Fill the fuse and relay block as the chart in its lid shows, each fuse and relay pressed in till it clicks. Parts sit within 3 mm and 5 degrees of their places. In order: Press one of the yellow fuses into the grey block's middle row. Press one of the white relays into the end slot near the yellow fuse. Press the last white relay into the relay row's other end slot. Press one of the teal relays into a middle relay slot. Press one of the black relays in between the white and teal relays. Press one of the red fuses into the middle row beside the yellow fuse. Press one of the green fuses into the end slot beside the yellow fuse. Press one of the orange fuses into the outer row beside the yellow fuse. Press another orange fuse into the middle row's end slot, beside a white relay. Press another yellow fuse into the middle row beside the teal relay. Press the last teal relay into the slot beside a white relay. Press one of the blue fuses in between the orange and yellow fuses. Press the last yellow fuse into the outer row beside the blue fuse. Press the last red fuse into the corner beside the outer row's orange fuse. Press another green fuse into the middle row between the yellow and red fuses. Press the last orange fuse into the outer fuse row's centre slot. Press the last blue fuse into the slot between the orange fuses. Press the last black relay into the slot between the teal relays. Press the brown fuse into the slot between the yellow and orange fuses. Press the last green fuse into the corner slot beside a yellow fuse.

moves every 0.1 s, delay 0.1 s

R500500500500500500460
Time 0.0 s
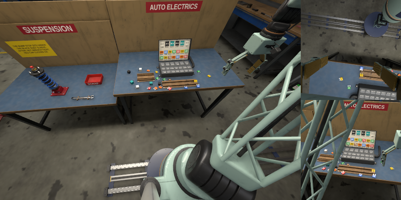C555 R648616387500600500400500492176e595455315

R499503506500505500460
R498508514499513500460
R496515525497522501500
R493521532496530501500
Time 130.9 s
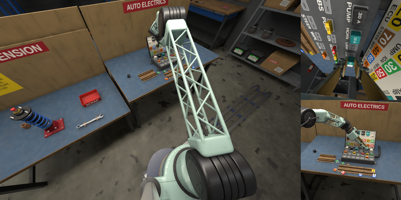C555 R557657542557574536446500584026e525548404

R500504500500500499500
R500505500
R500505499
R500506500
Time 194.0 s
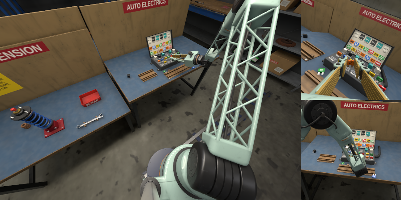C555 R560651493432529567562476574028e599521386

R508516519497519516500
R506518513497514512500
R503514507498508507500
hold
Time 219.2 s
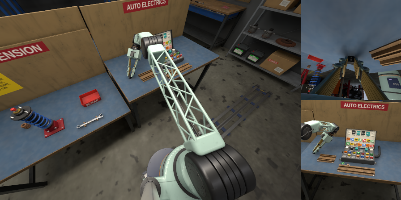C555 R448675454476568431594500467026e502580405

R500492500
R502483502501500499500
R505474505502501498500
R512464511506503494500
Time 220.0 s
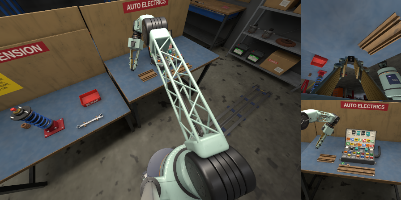C555 R459654463483581443590490458026e505557402

R540475535518508479500
R542479536518508479500
R543483537519508480500
R545485538519507480500
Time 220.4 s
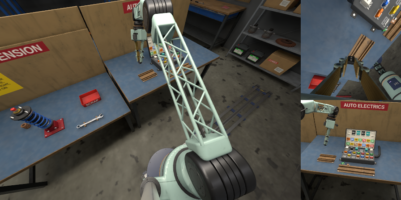C555 R476644477501594465578478442026e507540397

R545487538520507481500
R545490539520507481500
R546491539520506482500
R546494540520505483500
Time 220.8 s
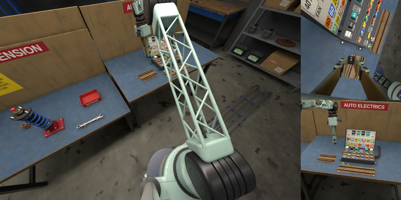C555 R495639493522597488565476428026e508530394

R547497540520504484500
R546499540520503485500
R546501540520502486500
R545505539519501488500
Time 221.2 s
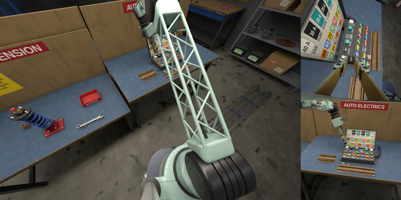C555 R515638509541591509555483418026e510527392

R545509539518500489500
R544515538517499490500
R542521536515499491500
R536528531512498493500
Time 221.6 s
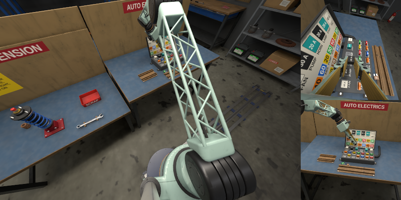C555 R534642525554580528552494415026e514530395

R528534525509498495500
R518532516506498497500
R508528508503498498500
R502516502
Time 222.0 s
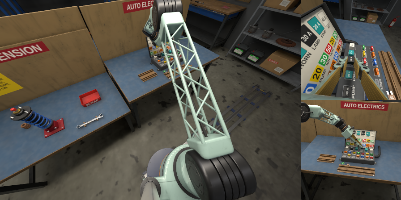C555 R545655534558573536553500415026e518540400

R500507500
hold
hold
R500503500
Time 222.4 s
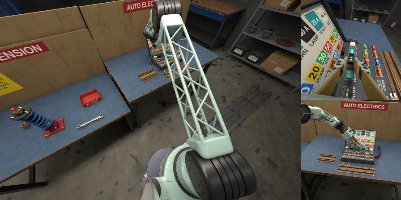C555 R545658534558573537554500416026e518542400

R500504500
R500505500
R500505500
R500505500
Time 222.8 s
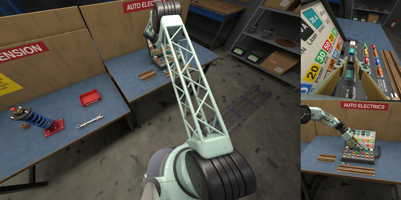C555 R545659534558573537554500416026e518543401

R500507500
hold
hold
hold
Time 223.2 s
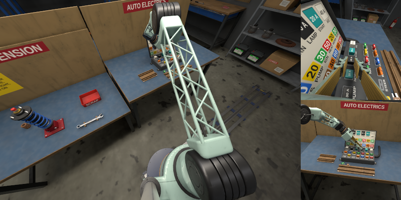C555 R545660535558572537554500416026e517543401

R501508501
R501509501
hold
hold
R501508501499500502500
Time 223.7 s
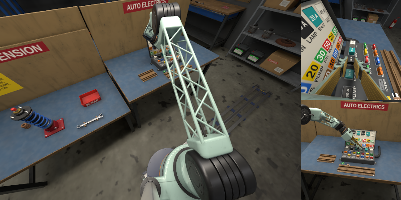C555 R545660535559572537554499416026e517544401

R501509501
R501516501498500503500
R501523501499499503500
R501524501498500504500
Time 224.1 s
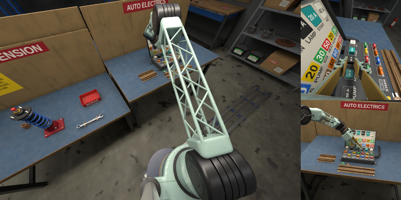C555 R545661535557574536554499416026e518545402

R501522501498500503500
R501513501499500501500
R500502500501499499500
R500500501500499500500
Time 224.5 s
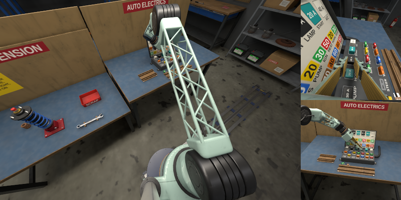C555 R545662535558573537554500416026e518545402

hold
hold
R500499501500500500510
R500499501501500500508
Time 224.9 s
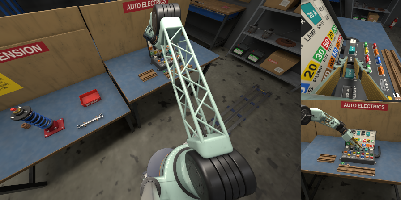C555 R545662534558573537554499416026e518545402

hold
hold
hold
R499496498
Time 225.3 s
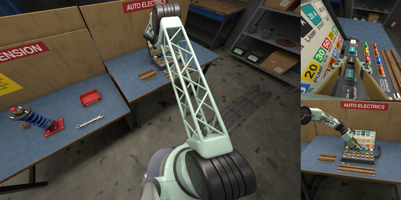C555 R545662535558573537554500416035e518544401

R497489497
R497479498
R498470498501501501500
R500459496503503503500
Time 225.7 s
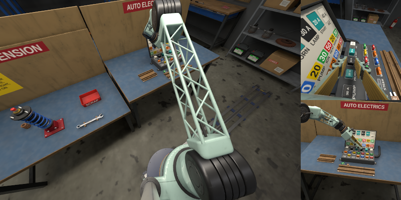C555 R544656534558572538554501416035e517541400

R500449492504505505495
R501443486505508507500
R502443480505513510500
R503449471506520515500
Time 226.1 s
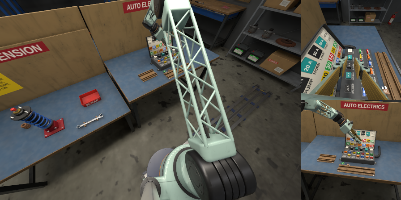C555 R544634529555574539546511412030e519524393

R505459463505525519500
R506474458503529520500
R507489458501530520500
R506506458498531519500
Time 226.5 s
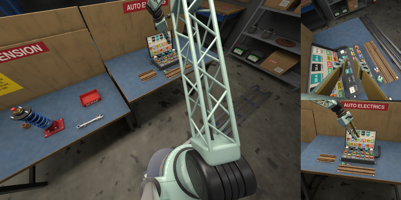C555 R546619514546584528507528404030e525506383

R507516458496531519500
R506528460494531517500
R507538461492530516500
R506548465491527514500
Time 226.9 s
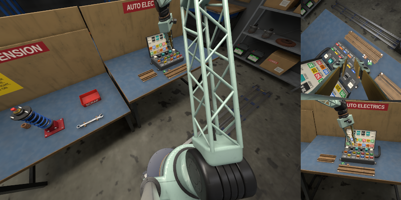C555 R548626497532595508459521411030e533501381

R506554468490524512500
R505558473489520509500
R504561479490516507500
R504560485491512504500
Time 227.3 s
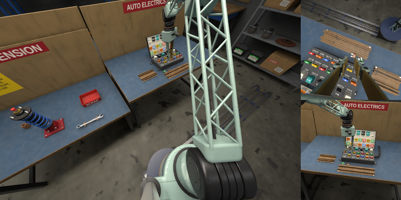C555 R550649484517598489431503428030e541509388

R503554489493507503500
R501543494495504502500
R501531496497502501500
R500516499
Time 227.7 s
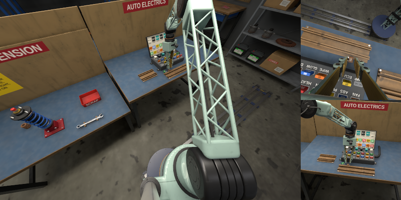C555 R551669480512597478424494435030e544526397

hold
hold
hold
hold
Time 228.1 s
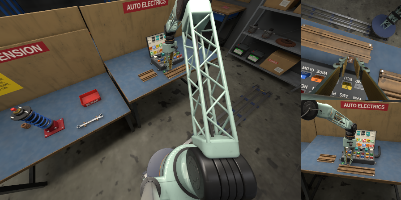C555 R551672480511597477424494435030e545528398

R500501499500500497500
R499503499500501495500
R498505499500501496500
R500505499
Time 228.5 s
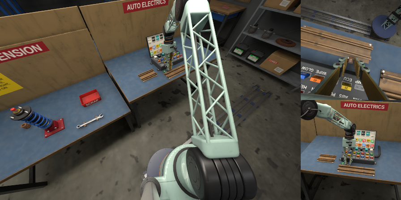C555 R551673479515596477423497436030e543529398

R501505499
R501505499
hold
hold
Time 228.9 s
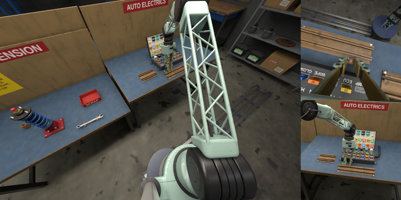C555 R551675479516596477423498436030e542530399

R499500500500500500483
hold
hold
hold
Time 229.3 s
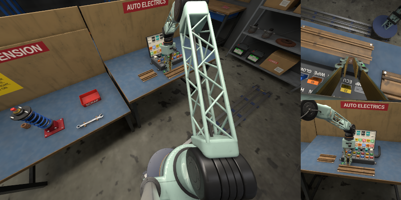C555 R551675479516596477423498436021e542530399

hold
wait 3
R500497501
R499492501
R497484500
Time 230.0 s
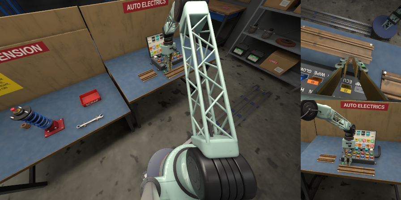C555 R551675479516596477423498436020e542530399

R494477498501499501500
R487471490503496503500
R480471480504494505500
R475479471506492506500
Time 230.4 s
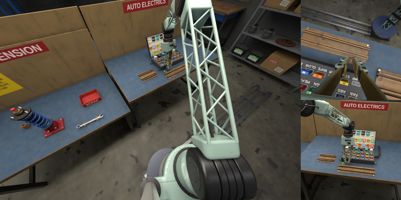C555 R548666477515597480425497434020e541521394

R473490466506491507500
R472503463506490508500
R472513464506491509500
R478523469505493507500
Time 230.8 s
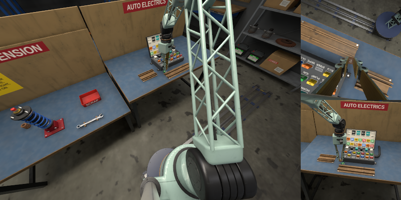C555 R537661464508599492435499424020e538501382

R485528477504494505500
R491526487
R496521495500499502500
R499513499
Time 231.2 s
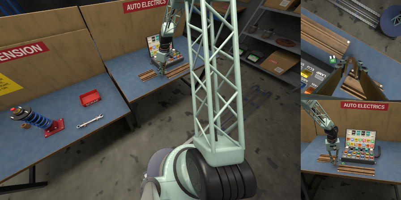C555 R529672454502600500442501419020e536497378

R500508500
hold
hold
hold
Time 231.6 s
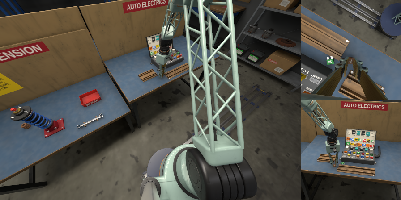C555 R529676454501600499442500419020e536499380

R500500500500500500510
R500501500500500500509
hold
hold
R500499500
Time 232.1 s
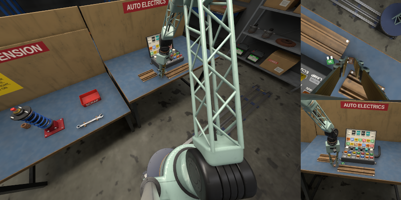C555 R529676454501600499442500419029e536499380

R500496500
R500492500500501500500
R500492500501507500500
R500494499502515499500
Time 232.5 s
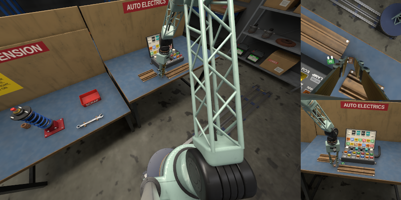C555 R529674454501600499441500419029e536498379

R499496499503524498500
R499496498503531498509
R499497499504534499500
R499498499504535499500
